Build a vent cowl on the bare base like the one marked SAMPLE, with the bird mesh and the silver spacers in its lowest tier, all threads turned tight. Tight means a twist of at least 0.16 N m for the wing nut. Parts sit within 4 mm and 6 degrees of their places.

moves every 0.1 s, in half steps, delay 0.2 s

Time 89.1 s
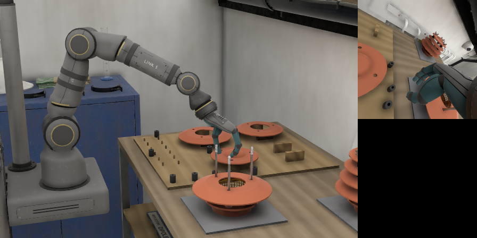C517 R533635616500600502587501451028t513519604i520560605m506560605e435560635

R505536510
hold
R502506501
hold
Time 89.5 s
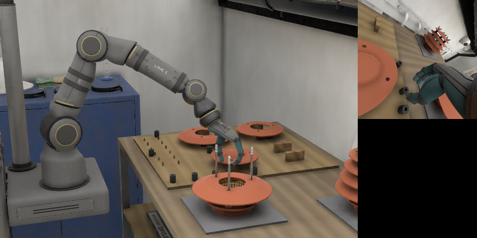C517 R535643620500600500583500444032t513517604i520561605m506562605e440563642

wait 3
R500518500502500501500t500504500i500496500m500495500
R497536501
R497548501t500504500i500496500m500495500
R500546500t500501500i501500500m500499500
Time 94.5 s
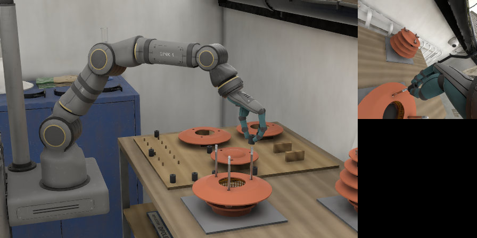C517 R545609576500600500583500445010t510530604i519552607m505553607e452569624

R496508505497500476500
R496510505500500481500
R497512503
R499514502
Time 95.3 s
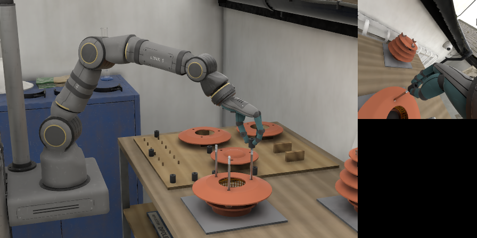C517 R544612577514599499583488445010t510530604i519552607m505553607e445565626

hold
hold
R501512498504500499500
R499526496509500499500
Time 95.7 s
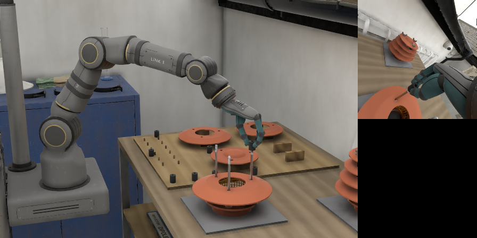C517 R545614577514599499583488445010t510530604i519552607m505553607e446565626

R500554494517500499500
R500574494525498500500
R500586494530498499500
R500586494530498499500
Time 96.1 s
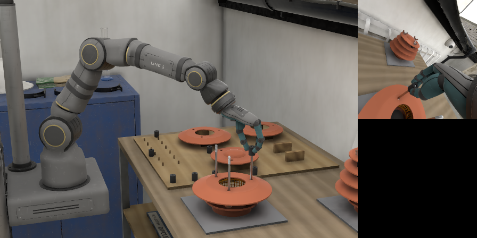C517 R544618577515599505583490444010t510530604i519552607m505553607e446566625

R500570494526498498500
R499550496t501503500
R499528496509500499500t502505500
R501514498t503505500
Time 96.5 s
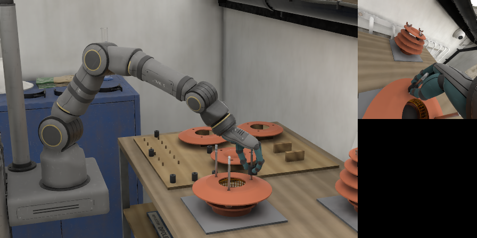C517 R544632576515597521583499445010t510529604i519551607m505553607e449569619

Rt503508499m500499499
Rt503511498
R500500500t503512497
hold
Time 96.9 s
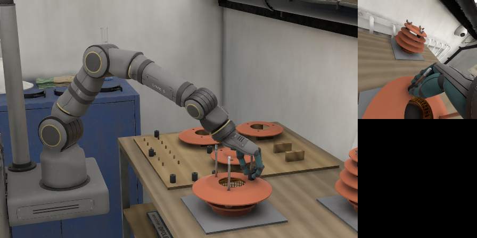C517 R544633576515596522583499444010t511529606i519551607m505553606e449569618

Rt500502499i499496499
R500500500500498500500t500500499i500498500m500499500
Rt500499500i500500499m500501500
R500500500t500499500i500501500
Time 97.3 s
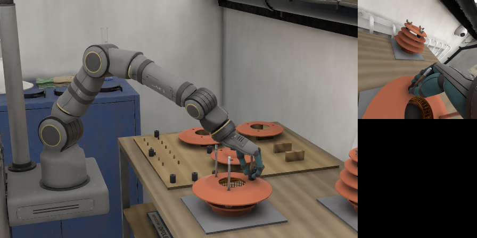C517 R544633576515596522583499444011t512529606i519552607m505553606e449569618

R500496500502500501500t500499500i499502500m500502500
R502482501502502501500t500498500i499503500m500503500
R502460501t500494500i500505500m500506500
R502426501t501490499i501508499m500510499
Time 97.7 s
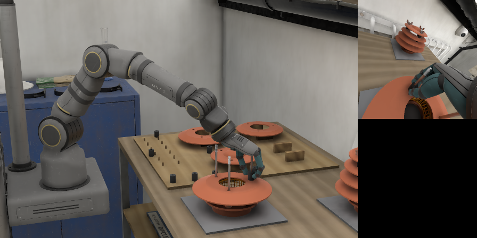C517 R544633576515596523584500445014t512527606i519554607m505555606e449569618

R500396500t501490499i501507499
R499388502i501504499m501504499
R499396504t500497500m501499500
R492426518497506501500m501497500
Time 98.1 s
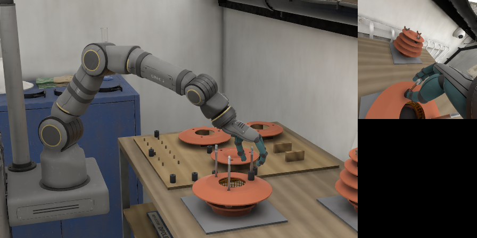C517 R544622576515596523583500444032t512518605i519561606m505564605e448568619

R483458539494512504500
R469492570491524510500m500499500
R458516596489532513500
R451542612489538515500
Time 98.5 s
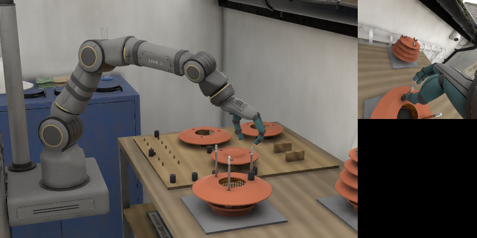C517 R543611579515597521581500442033t512516605i520562606m506562605e446566621

R450560616486538517500
R450576614486538517500
R453582613486538517500
R453584611487538515500
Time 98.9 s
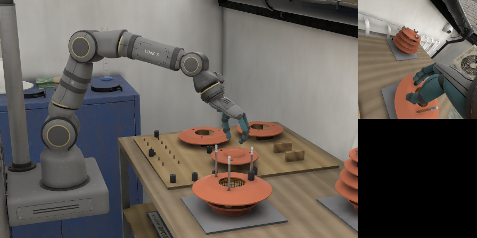C517 R535617596510599512568502427033t512516605i520562606m506562605e438561631

R455584605487536515500
R460584590488532511500
R469582570491526510500
R481570544
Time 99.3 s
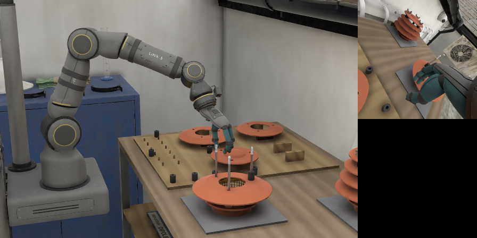C517 R528631613504600504553501415033t512516605i520562606m506562605e435560638

R490556524
R495536509499504502500
R499518504
hold
